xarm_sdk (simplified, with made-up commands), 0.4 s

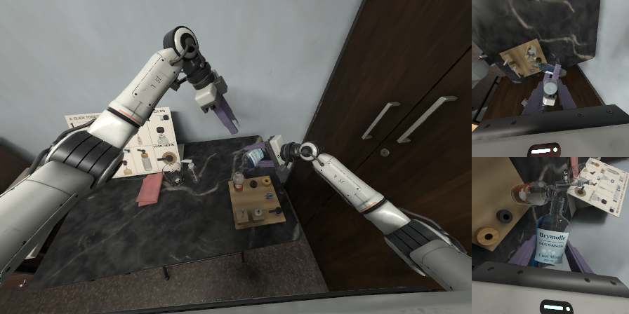R 608 -104 842, 51 62 -60, 43 42 80, 70. L 585 -27 1023, 2 -45 -89, 99 -8 6, 33. Base. Head -4 48. Camera 149 -5 1349, 67 -4 -74, -7 -100 0
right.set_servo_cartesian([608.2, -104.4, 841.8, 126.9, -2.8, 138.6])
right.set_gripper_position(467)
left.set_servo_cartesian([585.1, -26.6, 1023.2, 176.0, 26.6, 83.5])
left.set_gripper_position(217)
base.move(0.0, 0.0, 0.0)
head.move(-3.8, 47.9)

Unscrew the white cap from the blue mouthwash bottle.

right.set_servo_cartesian([607.0, -104.0, 850.1, 126.9, 2.2, 138.5])
right.set_gripper_position(421)
left.set_servo_cartesian([584.9, -26.5, 1023.4, 175.9, 26.6, 83.5])
left.set_gripper_position(183)
head.move(-3.8, 47.8)
